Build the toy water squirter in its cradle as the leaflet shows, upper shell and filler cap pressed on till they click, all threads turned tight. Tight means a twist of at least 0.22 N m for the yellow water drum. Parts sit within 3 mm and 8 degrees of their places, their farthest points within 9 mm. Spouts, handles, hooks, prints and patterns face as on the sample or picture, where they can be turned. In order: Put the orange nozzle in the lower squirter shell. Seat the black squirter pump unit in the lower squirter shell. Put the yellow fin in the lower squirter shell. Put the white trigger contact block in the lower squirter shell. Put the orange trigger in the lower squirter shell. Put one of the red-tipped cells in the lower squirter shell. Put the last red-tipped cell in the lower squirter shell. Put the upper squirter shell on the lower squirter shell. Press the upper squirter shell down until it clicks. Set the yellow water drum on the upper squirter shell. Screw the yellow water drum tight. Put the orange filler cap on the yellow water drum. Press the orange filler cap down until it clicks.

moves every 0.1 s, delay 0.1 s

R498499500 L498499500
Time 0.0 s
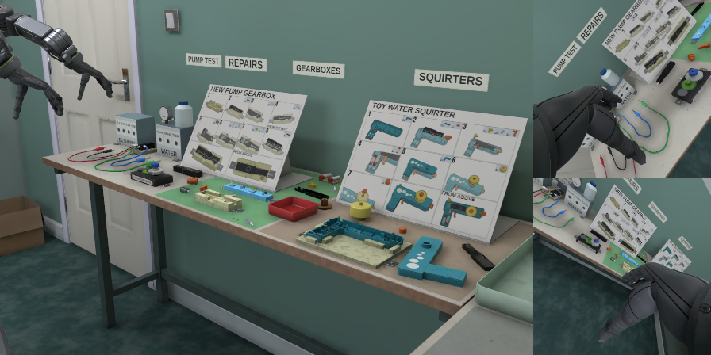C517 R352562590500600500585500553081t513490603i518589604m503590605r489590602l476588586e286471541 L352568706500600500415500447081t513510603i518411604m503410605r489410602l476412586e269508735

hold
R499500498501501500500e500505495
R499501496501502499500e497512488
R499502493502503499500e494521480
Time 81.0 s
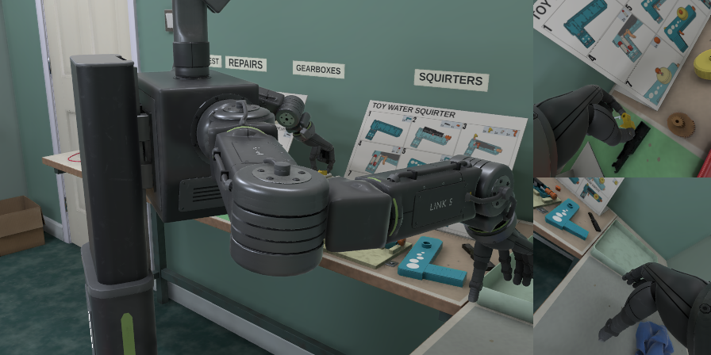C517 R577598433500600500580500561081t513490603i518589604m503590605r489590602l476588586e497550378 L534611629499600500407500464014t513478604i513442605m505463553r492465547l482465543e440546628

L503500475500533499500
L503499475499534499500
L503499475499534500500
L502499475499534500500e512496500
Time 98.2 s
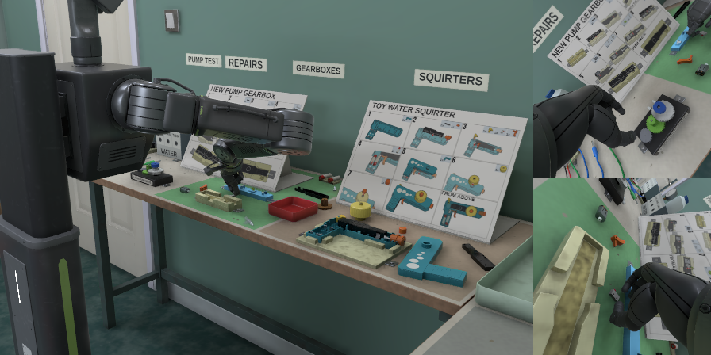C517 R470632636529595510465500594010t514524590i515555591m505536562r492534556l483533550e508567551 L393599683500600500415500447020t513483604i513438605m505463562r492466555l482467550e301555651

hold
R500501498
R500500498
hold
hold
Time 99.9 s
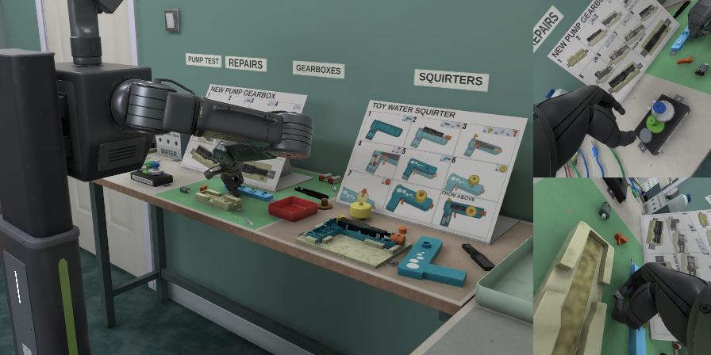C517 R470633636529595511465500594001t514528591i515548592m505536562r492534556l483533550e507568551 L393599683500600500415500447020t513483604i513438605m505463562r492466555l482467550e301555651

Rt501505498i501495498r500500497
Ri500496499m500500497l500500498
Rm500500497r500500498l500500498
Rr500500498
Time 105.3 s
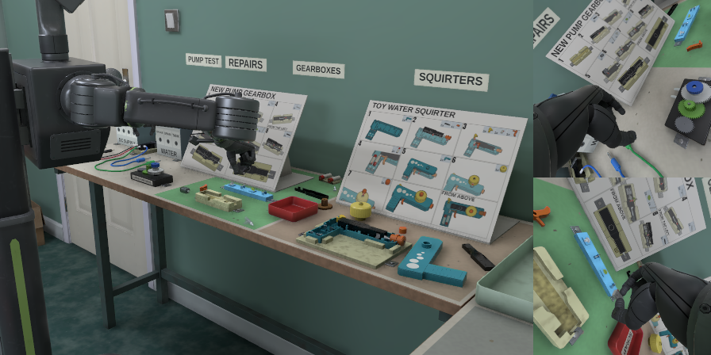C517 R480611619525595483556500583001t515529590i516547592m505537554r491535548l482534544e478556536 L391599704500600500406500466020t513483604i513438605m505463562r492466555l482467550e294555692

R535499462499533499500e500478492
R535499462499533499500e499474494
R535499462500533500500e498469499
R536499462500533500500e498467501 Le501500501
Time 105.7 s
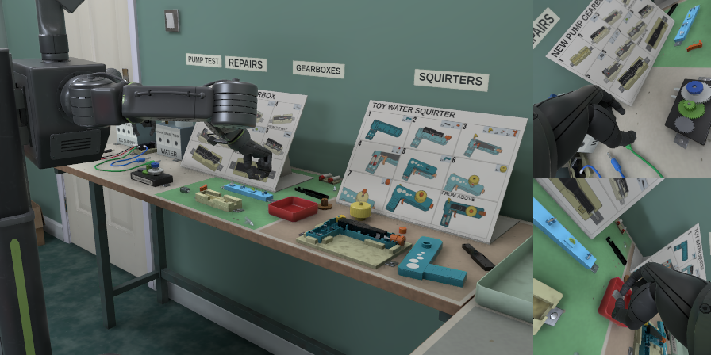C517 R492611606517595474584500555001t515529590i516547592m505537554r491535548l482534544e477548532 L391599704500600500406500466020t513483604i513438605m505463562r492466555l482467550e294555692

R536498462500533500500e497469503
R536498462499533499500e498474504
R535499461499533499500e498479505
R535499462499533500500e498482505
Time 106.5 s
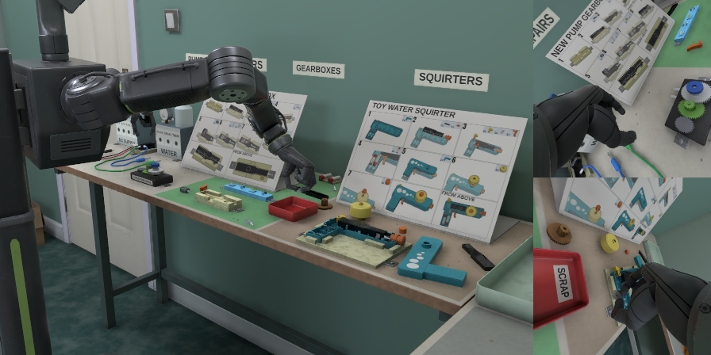C517 R516611579493595470597501478001t515528590i516546591m505537554r491535548l482534544e476532533 L391599704500600500406500466020t513483604i513438605m505463562r492466555l482467550e294555692

R535499462499533499500e501498514
R533499464499532500500e502501518
R528501470500530500500e503503522
R522504476500525499500e504507522
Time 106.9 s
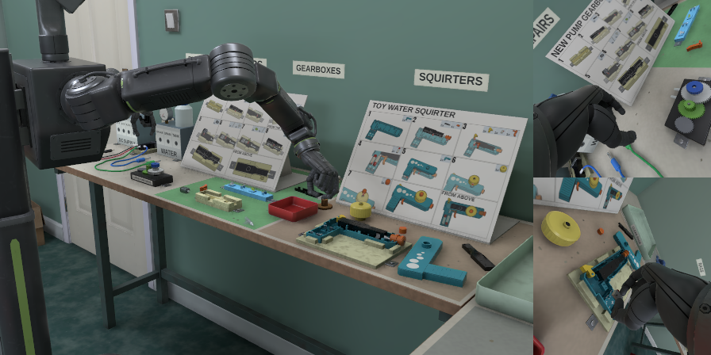C517 R529612565480595476578501438001t515528590i516546591m505537554r491535548l482534544e476532539 L391599704500600500406500466020t513483604i513438605m505463562r492466555l482467550e294555692

R516516482500516499500
R512526486
R507528491
R503523495
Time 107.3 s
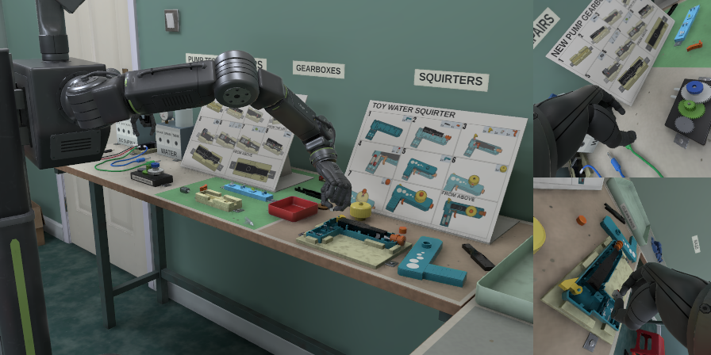C517 R534618560477595479569500427001t515528590i516546591m505537554r491535548l482534544e478536542 L391599704500600500406500466020t513483604i513438605m505463562r492466555l482467550e294555692

R500514498
R499508499
hold
hold
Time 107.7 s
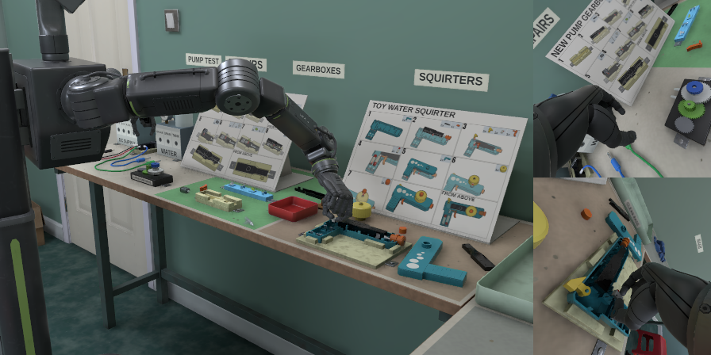C517 R534623559478595479569500427001t515528590i516546591m505537554r491535548l482534544e478540544 L391599704500600500406500466020t513483604i513438605m505463562r492466555l482467550e294555692

R499500500500501500500
hold
hold
hold
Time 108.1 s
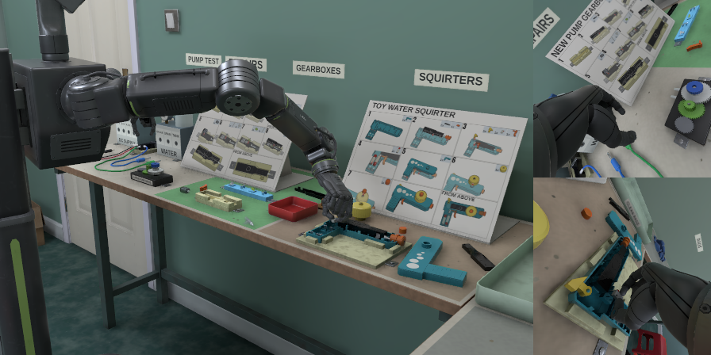C517 R534623560477595479568500427001t515528590i516546591m505537554r491535548l482534544e478540544 L391599704500600500406500466020t513483604i513438605m505463562r492466555l482467550e294555692

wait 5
R499502500500499500500
R499504500500498500500
R499504499
R499502499
hold
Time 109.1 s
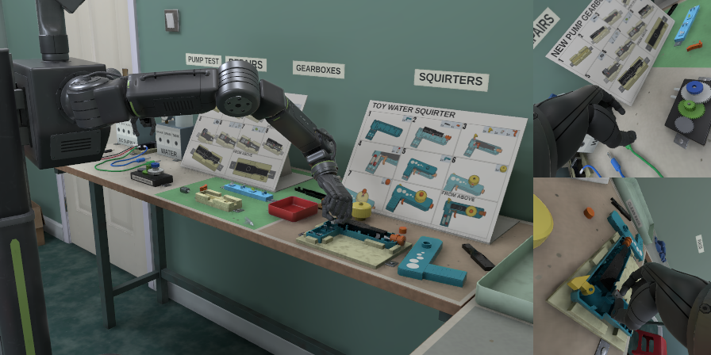C517 R534625560478595478569500428001t515528590i516546591m505537554r491535548l482534544e478541544 L391599704500600500406500466020t513483604i513438605m505463562r492466555l482467550e294555692

hold
hold
Rt500504498i500497498
hold
hold
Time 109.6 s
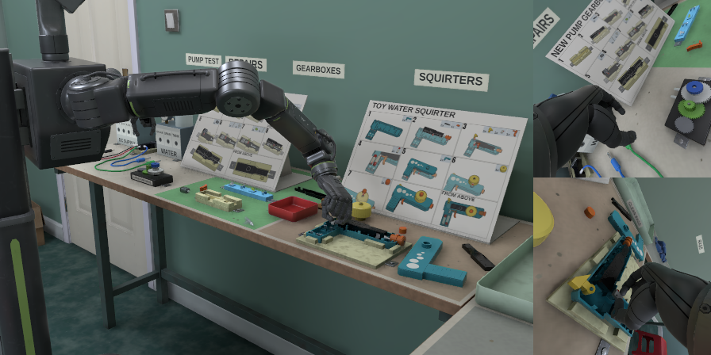C517 R534625560478595478569500428001t515528590i516547591m505537554r491535548l482534544e478541544 L391599704500600500406500466020t513483604i513438605m505463562r492466555l482467550e294555692

R500500499500499500500
R500501499
R500503499
hold
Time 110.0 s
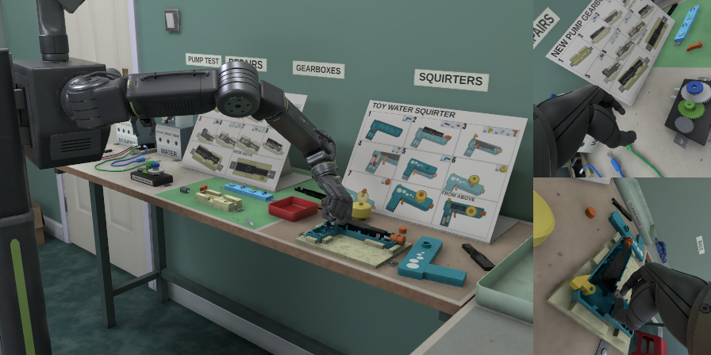C517 R534625560478595478570500429001t515528590i516547591m505537554r491535548l482534544e478541544 L391599704500600500406500466020t513483604i513438605m505463562r492466555l482467550e294555692

hold
R499501499
hold
hold
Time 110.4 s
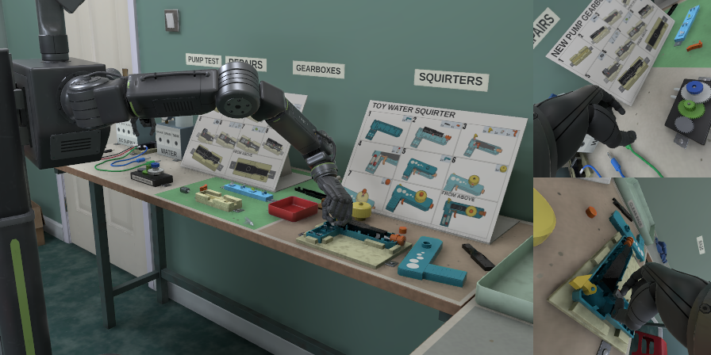C517 R534625560478595478570500429001t515528590i516547591m505537554r491535548l482534544e478542544 L391599704500600500406500466020t513483604i513438605m505463562r492466555l482467550e294555692

hold
hold
hold
R499499499
R499497499
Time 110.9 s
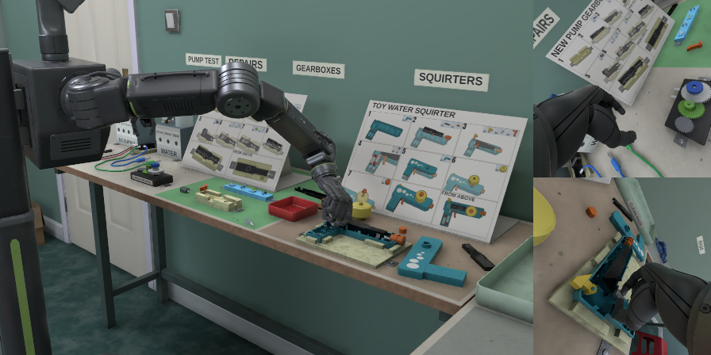C517 R534625560478595478570500429001t515528590i516547591m505537554r491535548l482534544e478542544 L391599704500600500406500466020t513483604i513438605m505463562r492466555l482467550e294555692

hold
hold
hold
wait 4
R500500500501497499500
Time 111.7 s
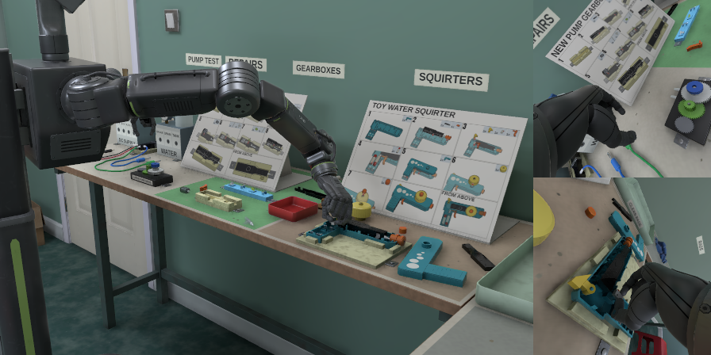C517 R534625560478595478570500429001t515528590i516547591m505537554r491535548l482534544e478541544 L391599704500600500406500466020t513483604i513438605m505463562r492466555l482467550e294555692

R500501500501495499500
Re500503494
R499502499500498500500
R499502499
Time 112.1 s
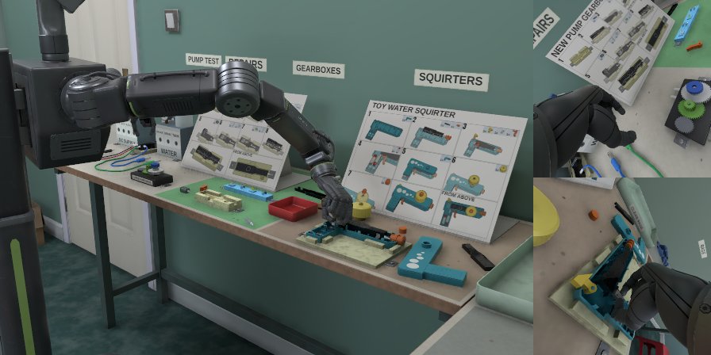C517 R534625560480595478573500432001t515528590i516547591m505537554r491535548l482534544e478541543 L391599704500600500406500466020t513483604i513438605m505463562r492466555l482467550e294555692

hold
hold
hold
hold
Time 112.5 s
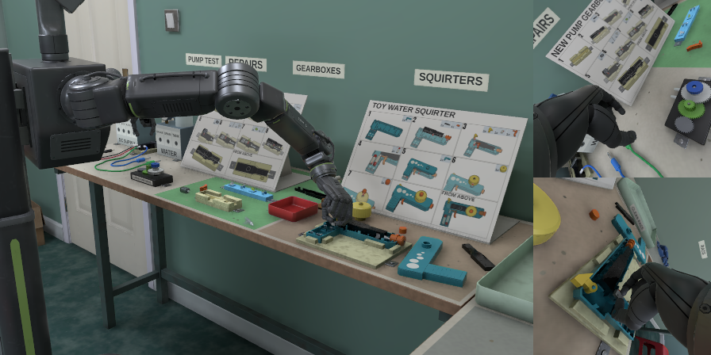C517 R534625560479595478573500432001t515529590i515547591m505537554r491535548l482534544e478542542 L391599704500600500406500466020t513483604i513438605m505463562r492466555l482467550e294555692

hold
hold
R499499499
R499497499
hold
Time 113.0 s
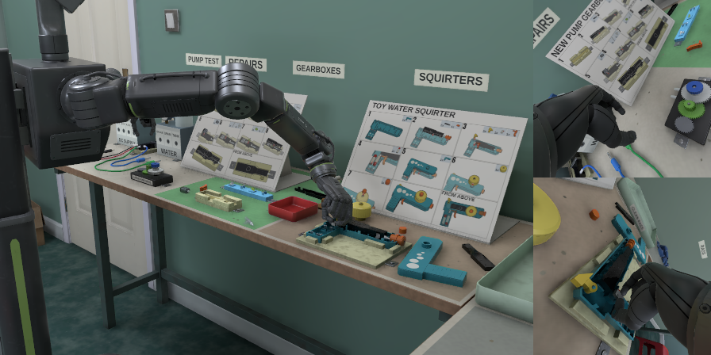C517 R534625560479595478573500432001t515529590i515547591m505537554r491535548l482534544e478542542 L391599704500600500406500466020t513483604i513438605m505463562r492466555l482467550e294555692

hold
hold
hold
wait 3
R499500499499502499500t499504499i501496498
